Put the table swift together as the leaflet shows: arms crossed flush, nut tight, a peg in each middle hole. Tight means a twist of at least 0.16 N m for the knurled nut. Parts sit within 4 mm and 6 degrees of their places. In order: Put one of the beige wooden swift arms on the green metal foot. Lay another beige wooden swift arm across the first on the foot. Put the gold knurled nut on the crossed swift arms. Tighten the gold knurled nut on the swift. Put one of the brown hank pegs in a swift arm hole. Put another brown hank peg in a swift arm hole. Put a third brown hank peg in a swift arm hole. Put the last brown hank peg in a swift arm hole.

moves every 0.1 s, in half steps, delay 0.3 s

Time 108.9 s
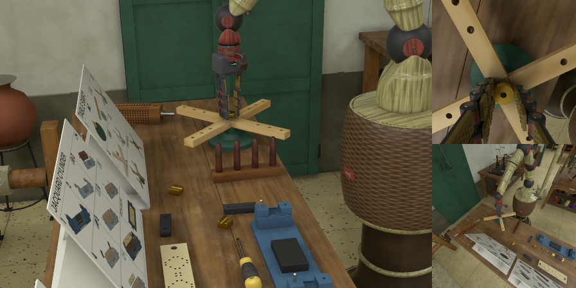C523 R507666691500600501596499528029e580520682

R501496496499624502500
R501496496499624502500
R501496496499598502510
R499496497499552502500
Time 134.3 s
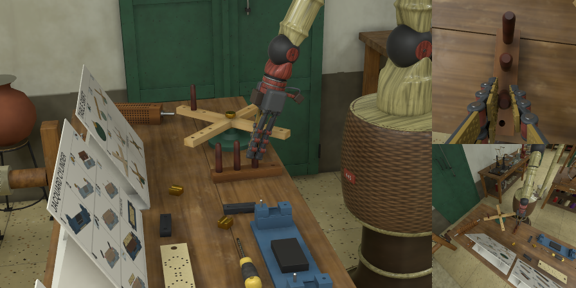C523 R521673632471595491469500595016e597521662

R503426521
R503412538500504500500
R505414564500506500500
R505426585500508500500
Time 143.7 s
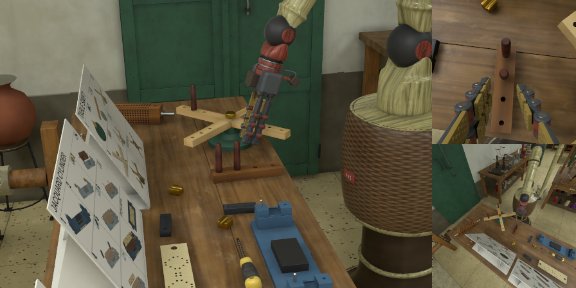C523 R517661632469595490469500595038e604517665

R471540492
R470544491501498498500
R473538494
R482526498500500500500
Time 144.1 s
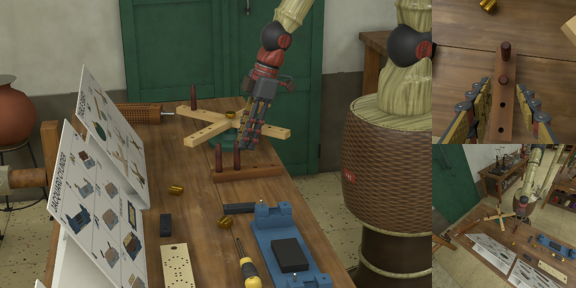C523 R513666631470595490469500595038e597520662

R491512499
R497502501
hold
hold
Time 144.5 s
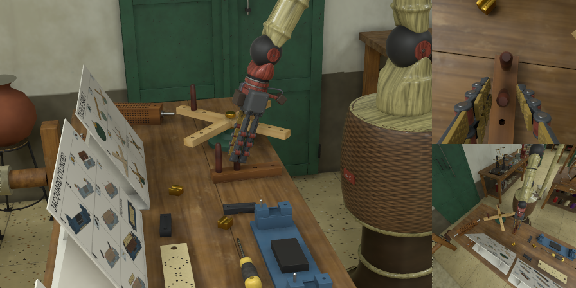C523 R509673630471595490469500595038e590524660

R501498503499500502469
hold
hold
R502496501
hold
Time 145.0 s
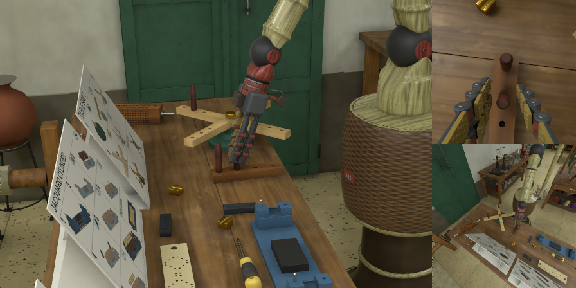C523 R509673630470595490469500595038e590524660

hold
hold
hold
hold
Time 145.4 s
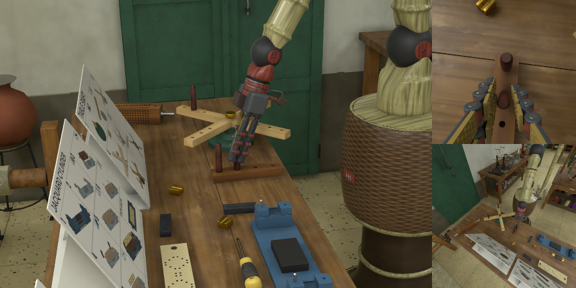C523 R509673630470595490469500595017e590524660

hold
R501492503
R501486503
R501470503
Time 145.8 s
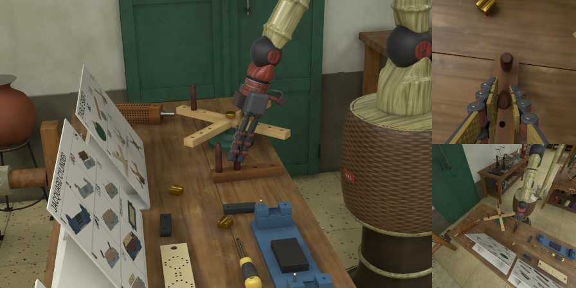C523 R509673630470595490469500595016e590524660

R502452504
R496432509
R490420518
R479416531
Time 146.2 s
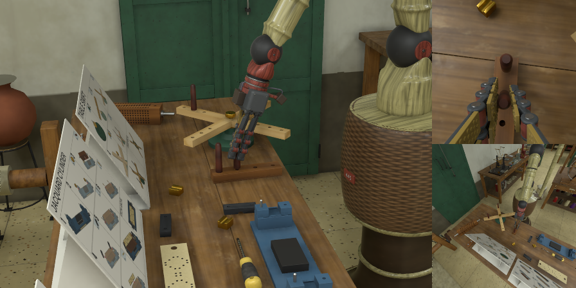C523 R509670630470595490469500595016e593522661

R468420546
R455432562
R446448572
R441466579501500498500
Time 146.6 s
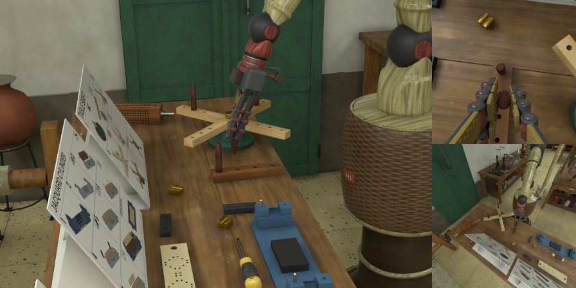C523 R506654634470595490468500595016e601516666

R439482582
R444498578
R451516568
R466528550
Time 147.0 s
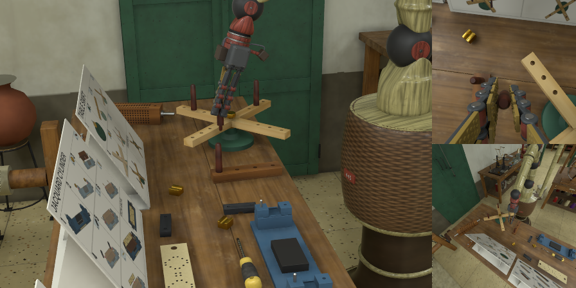C523 R495645649471595489468501595016e597516671

R481528528
R494520513
hold
hold
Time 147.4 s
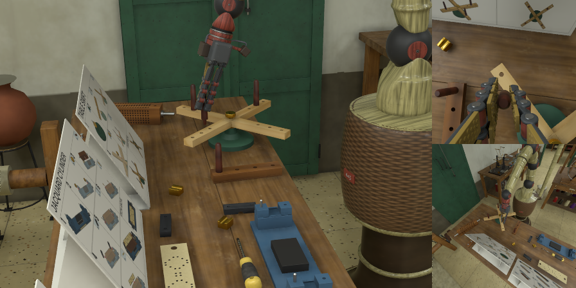C523 R486649661471595489468501595016e589519674

hold
hold
hold
R503498499
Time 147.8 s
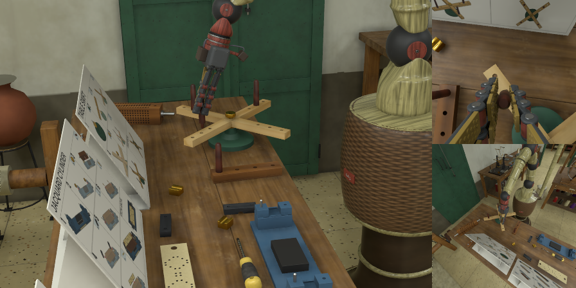C523 R486651662471595490469500595016e589520674

hold
R503496499
R503496499
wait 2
R501500503
R499504504499500502500
R497510505
R497514505501500503500
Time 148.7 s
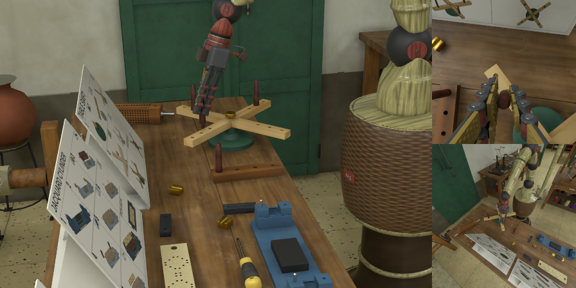C523 R486651662471595490469500595016e589520674

R499518504501500503500
R501518503
R502516501
R502514501
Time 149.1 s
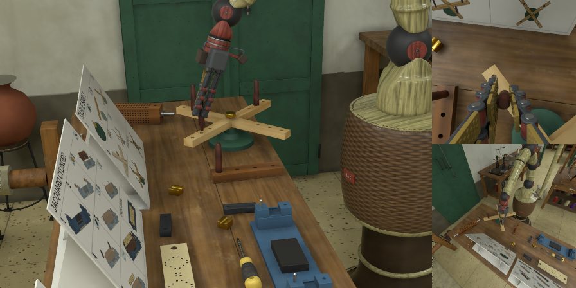C523 R485654662470595490468500595016e587521674

R503512499
R503510499
hold
R502500501
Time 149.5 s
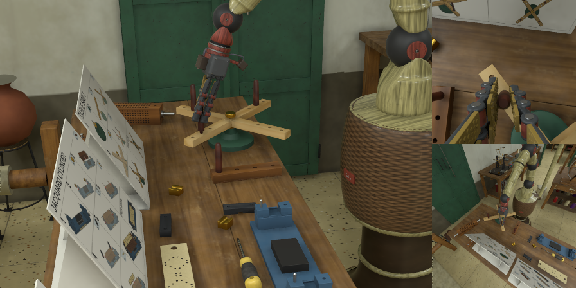C523 R485658663469595490468500595016e585523674

hold
hold
hold
R502498501500500500518
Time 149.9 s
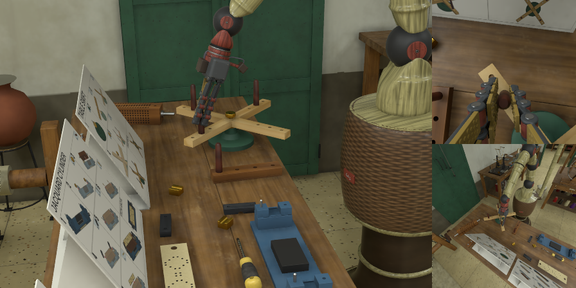C523 R485660663469595490469500595016e585523674

hold
hold
hold
hold
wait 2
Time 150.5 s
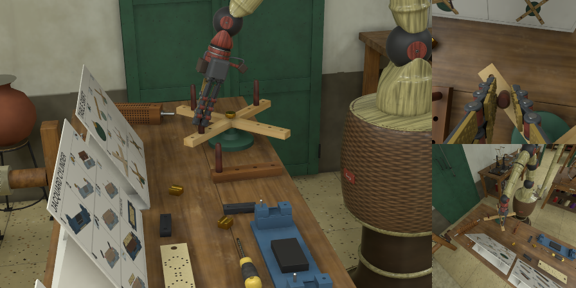C523 R485660663469595490469500595029e584523674

hold
R504490501
R506480502
R512460503
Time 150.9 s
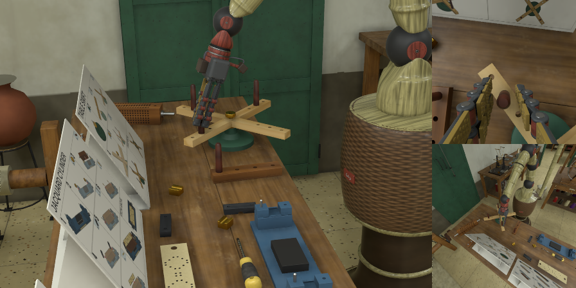C523 R485660663469595490468500595034e584523674

R517442507
R528424505500500500504
R537416499500502500500
R552424484
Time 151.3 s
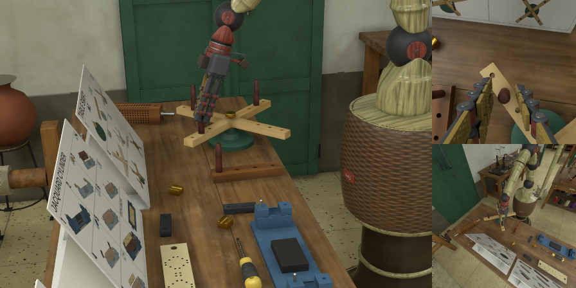C523 R487653663469595490469500595034e590520674

R565446462500504500500
R571480439498504499500
R566514421499506497500
R551544414499506497500
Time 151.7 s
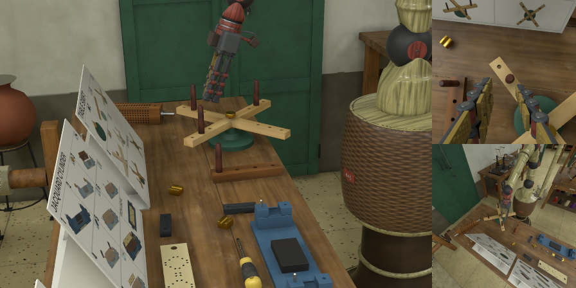C523 R496639660468594490470500595038e605513674

R535562410498506499500
R520570414498504499500
R507572422498504499500
R497564440497504501500
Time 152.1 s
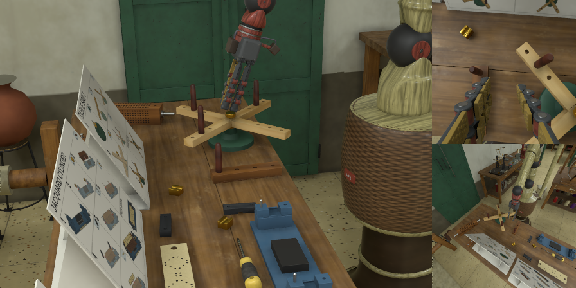C523 R506646643468594492474500597038e607514669

R493548464
R494526484
hold
R502500501500500500500
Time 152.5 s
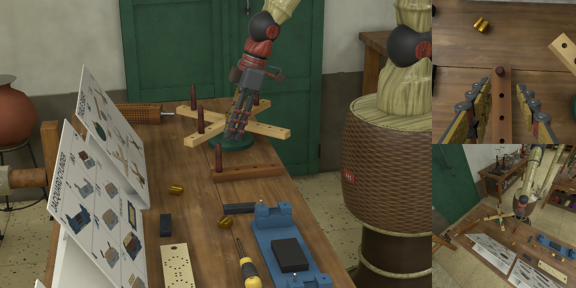C523 R506659630468595493477500597038e597519662

R501496503
hold
hold
hold
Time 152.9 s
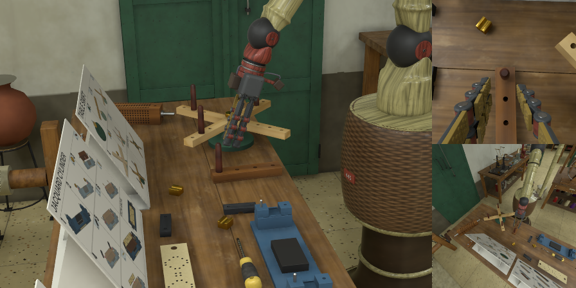C523 R506661629468595492477500597038e596520662

hold
R501496506
hold
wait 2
R494506501e481504492
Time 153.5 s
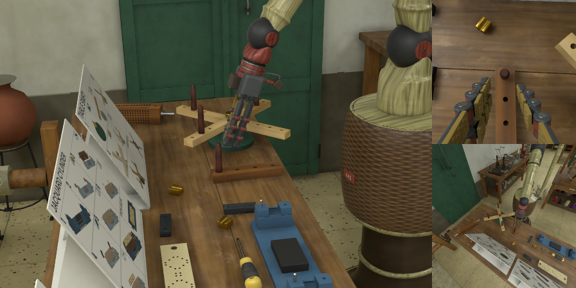C523 R506661629468595492477500597038e596520662

R488516499e469508489
R476532496
R468542493
R467544495
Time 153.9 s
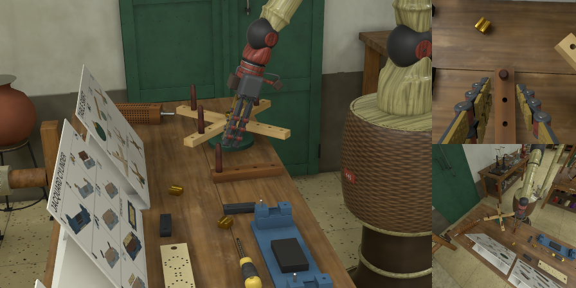C523 R504662629468595492477500597038e594520661

R472536495499502502500
R482524498
R491512499
hold
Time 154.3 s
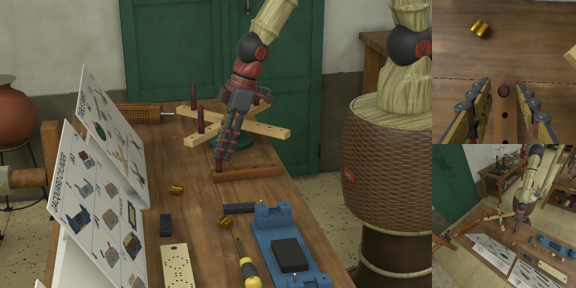C523 R498671628469595492477500597038e584526658

R501498503
hold
R501498503
hold
